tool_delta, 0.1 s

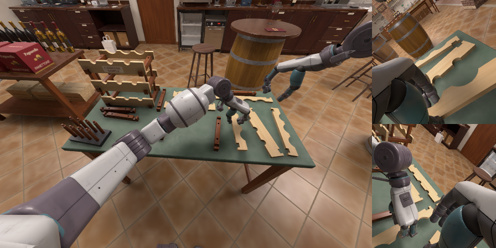R 372 322 439, -7 100 -7, -46 3 89, 45, tips 22 26 153, 30 91 155, 6 92 154. L 277 528 463, 9 99 5, -99 9 6, 25, tips 21 -32 153, 30 -77 154, 7 -78 155. Base. Head 5 50. Camera 592, 0 77 64, 100 0 0

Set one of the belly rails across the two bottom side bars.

R520526505503509516495t499500500i500499500m500499500 L494532471512490492485t503471491i500516494m499510497 B500500500 E500500
